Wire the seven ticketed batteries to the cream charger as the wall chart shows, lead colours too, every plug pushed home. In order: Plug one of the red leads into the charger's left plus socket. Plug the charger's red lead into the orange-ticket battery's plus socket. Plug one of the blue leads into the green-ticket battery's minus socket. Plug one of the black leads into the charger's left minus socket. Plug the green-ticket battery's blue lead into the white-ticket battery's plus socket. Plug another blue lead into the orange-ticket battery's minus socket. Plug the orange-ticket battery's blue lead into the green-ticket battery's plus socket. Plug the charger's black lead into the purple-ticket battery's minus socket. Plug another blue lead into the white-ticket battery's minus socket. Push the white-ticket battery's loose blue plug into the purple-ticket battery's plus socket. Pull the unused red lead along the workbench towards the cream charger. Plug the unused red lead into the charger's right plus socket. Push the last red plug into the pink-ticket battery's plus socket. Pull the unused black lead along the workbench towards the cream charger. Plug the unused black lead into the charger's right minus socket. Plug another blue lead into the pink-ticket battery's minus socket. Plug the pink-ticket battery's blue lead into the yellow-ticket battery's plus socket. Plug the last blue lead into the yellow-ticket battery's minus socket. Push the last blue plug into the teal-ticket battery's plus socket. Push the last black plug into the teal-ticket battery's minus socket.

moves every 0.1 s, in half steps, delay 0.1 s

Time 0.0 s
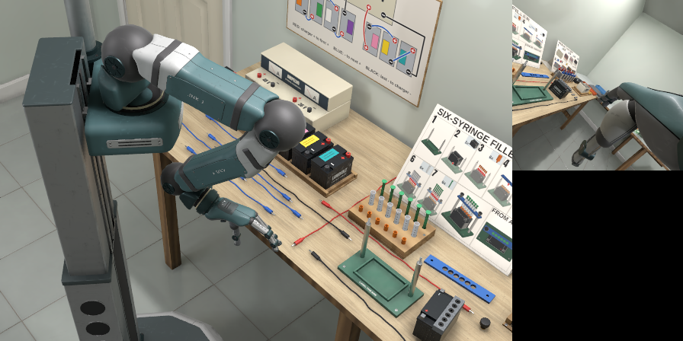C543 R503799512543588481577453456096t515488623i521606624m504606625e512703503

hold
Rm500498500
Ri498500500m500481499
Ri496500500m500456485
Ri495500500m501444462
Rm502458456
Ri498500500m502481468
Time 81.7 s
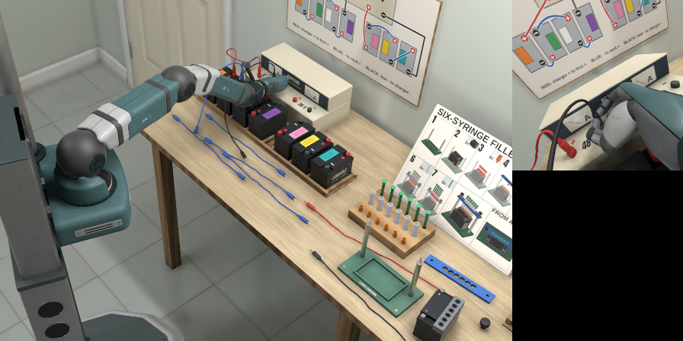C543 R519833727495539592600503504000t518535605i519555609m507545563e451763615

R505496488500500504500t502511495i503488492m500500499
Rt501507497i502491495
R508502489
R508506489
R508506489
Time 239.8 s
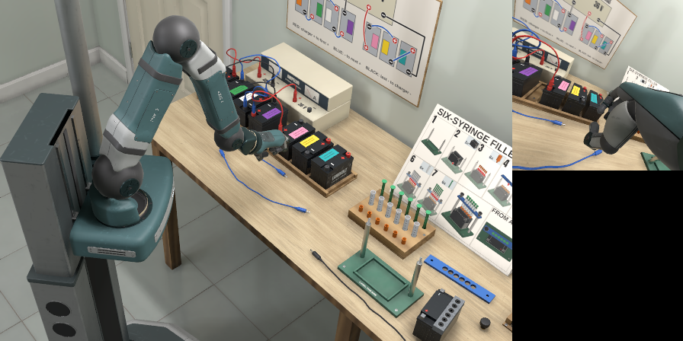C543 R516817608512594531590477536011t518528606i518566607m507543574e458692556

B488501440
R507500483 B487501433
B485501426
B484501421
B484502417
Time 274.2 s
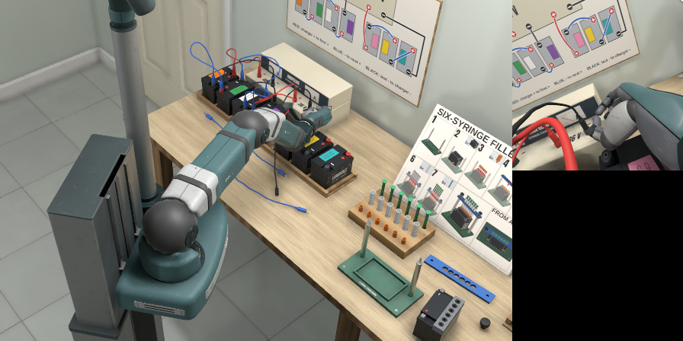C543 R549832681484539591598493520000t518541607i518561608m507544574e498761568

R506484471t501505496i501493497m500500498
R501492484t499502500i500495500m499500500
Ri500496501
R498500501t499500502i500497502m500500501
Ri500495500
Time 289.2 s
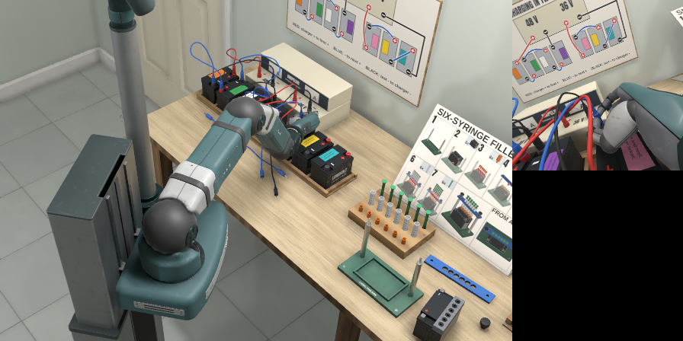C543 R539833674483540590596487524000t519536605i519556608m506545562e495751568

R496532497
hold
R498522496500500500500
hold
hold
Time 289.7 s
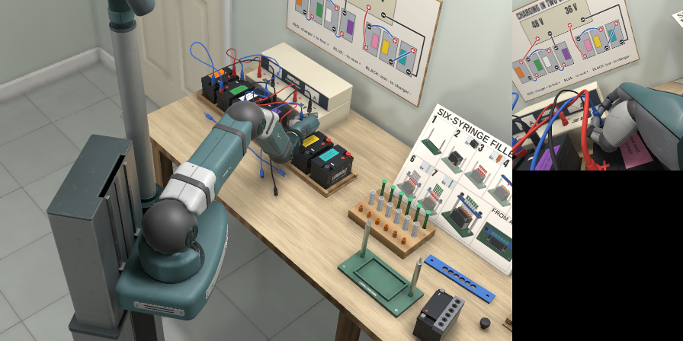C543 R539835674484539591595482525000t520537605i518557608m506545562e495754569

R499508498t499510495i502489494
R499498498t500502499i501498499
R498498501500500500500t500498500i500501500
R498500501502500499500t501496501i500503500
Rt500494499i499507499m500499502
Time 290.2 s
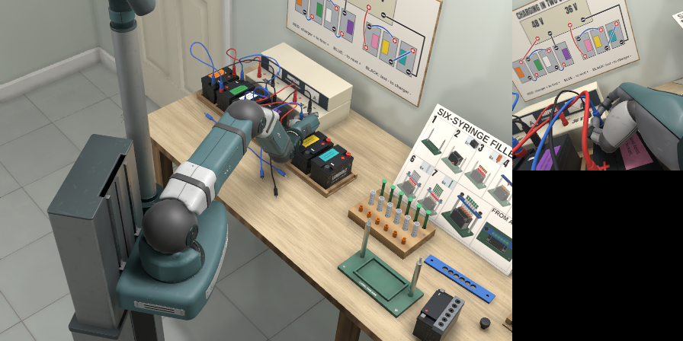C543 R539834674484540590595483525001t520536605i518559608m506545562e495753569

R500496496t498493500i499508499m500498506
R505484473500502500500t498495501m500499508
R510470448498504501500t498497501i500502500m500499507
R513454422489506496500i500499500m500500506
R517438407478504491500t499500500m500500504
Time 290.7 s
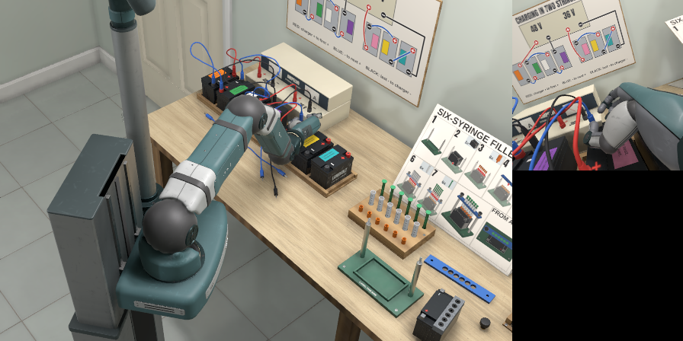C543 R540831669486540590596483523012t519529606i517567607m506544570e496747567

R520426401463502489500
R520422401452498488500
R519424403447494488500m500500501
R520430410451492491500
R516444429462494494500
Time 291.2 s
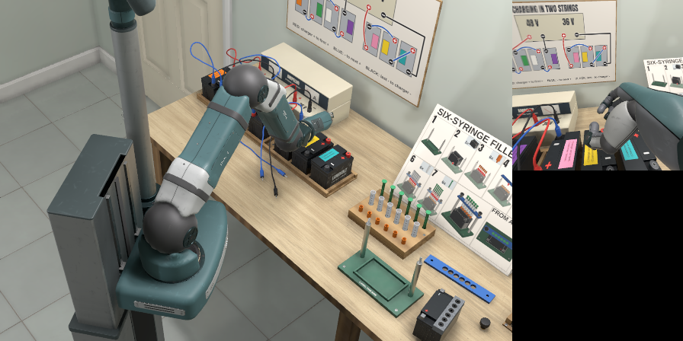C543 R546813641492570571594481529011t518529606i517566607m506543574e495714550

R511460450471494496500
R507480474
hold
hold
R500498500
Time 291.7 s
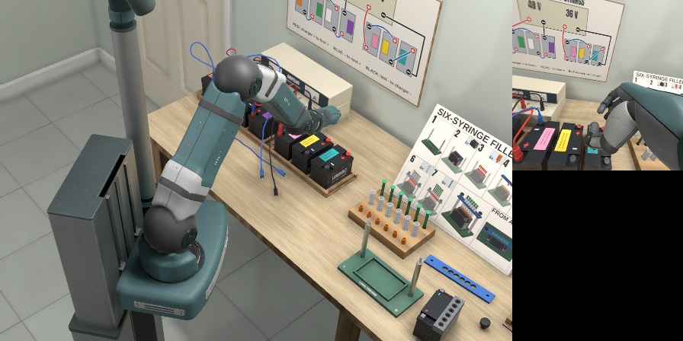C543 R549805629493583555592484536011t518529606i517566607m506543574e492703540

hold
B500500494
B500500485
B501500474
R502500499 B501500463
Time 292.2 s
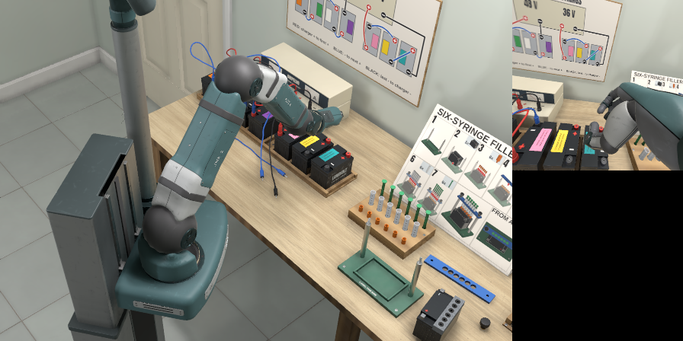C543 R551805627494583555593484534011t518529606i517566607m506543574e492702539

B500500452
R501500497 B500500445
B500500439
B500500431
R501500497500500500500 B500500426
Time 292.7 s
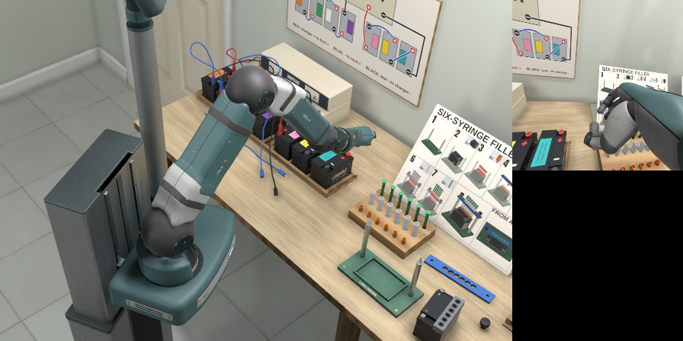C543 R574805605504583555597484516011t518529606i517566607m506543574e500702529

B500500423
B500500423
B501500423
B502501425
B502501427
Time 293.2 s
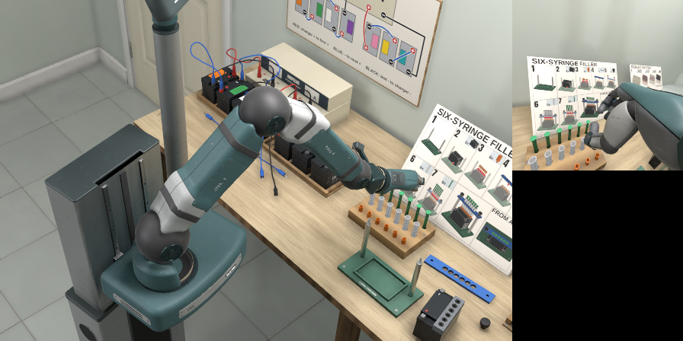C543 R599805562520583552598484488011t518529606i517566607m506543574e506702511

B502501431
B502501437
B501501445
R500500500 B501501454
B501501463
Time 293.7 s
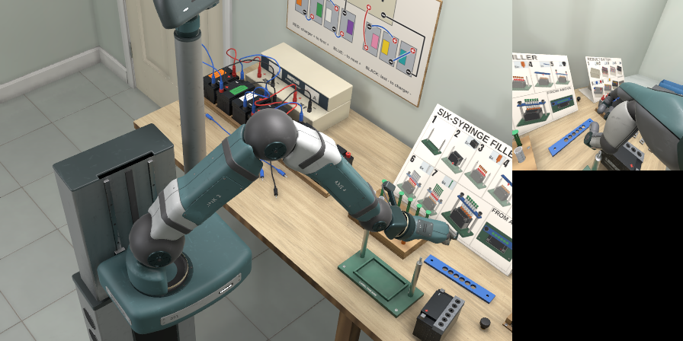C543 R611805520532583545592484463011t518529606i517566607m506543574e508702494

B501501473
R500500500 B501501483
R499500503 B500501494
B495501503
B486501510
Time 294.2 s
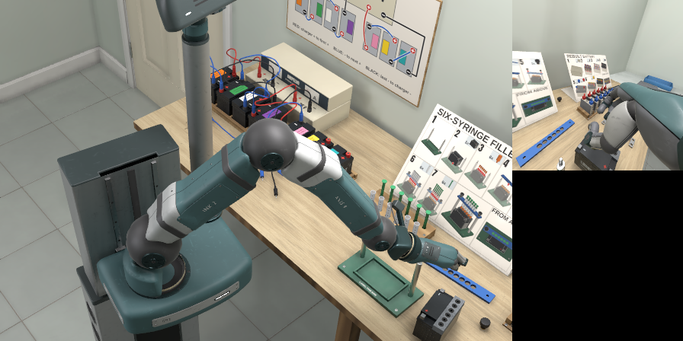C543 R612805505536583542588484455011t518529606i517566607m506543574e507703488

B476501519
B467500529
R498498505 B459499537
R499498503498500501500 B451498541
R498498501 B444497543
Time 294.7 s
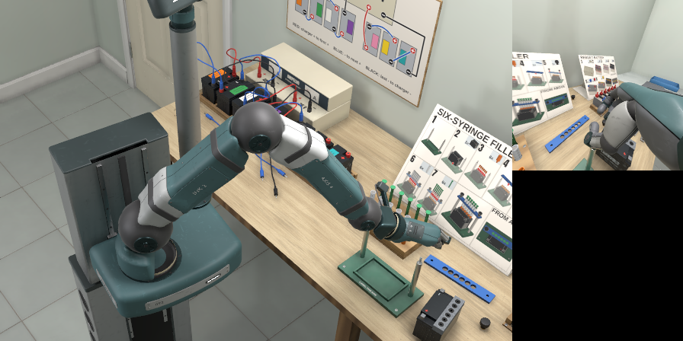C543 R604805525534583544590484459011t518529606i517566607m506543574e500703504

B439497544
R498498501500500500500 B436496545
B433496547
B432495545
B432495543
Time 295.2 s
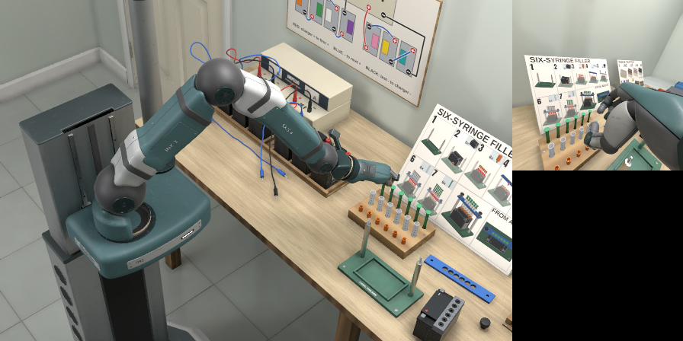C543 R580805577527584548595485473011t518529606i517566607m506543574e480702540

B433495540
R499500498 B437496536
B442496532
B447497528
B453497523
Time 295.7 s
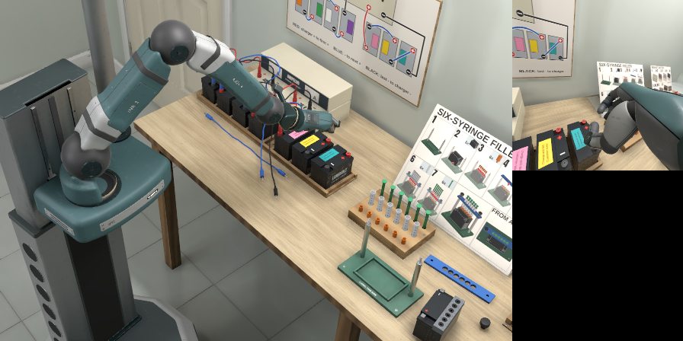C543 R546805627519584551598485489011t518529606i517566607m506543574e453702575

B462497519
R501500497 B471498514
B480498507
R503500496 B489498503
hold
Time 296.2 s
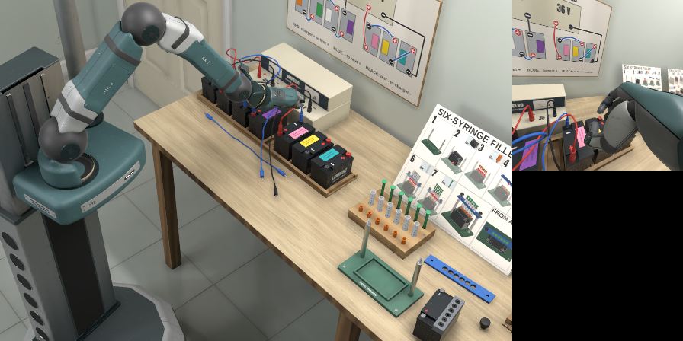C543 R525805651515584553599484496011t518529606i517566607m506543574e436702592

hold
hold
hold
R491518491496498500500 B500500500
R484540477492498502500
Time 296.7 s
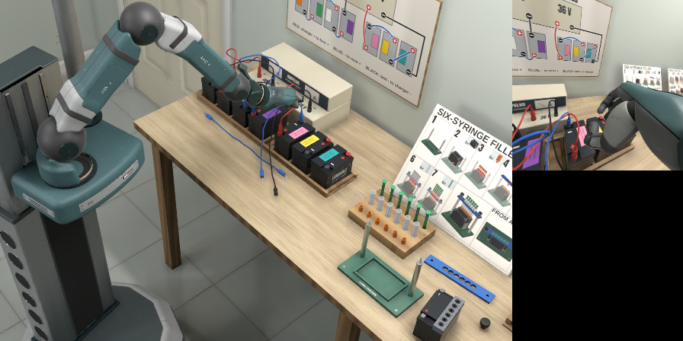C543 R525805651515584553599485496011t518529606i517566607m506543574e436702592

R475560468487496504500
R467576460483494506500
R464584455483494506500
R464590453483494506500
R464590453481492507500
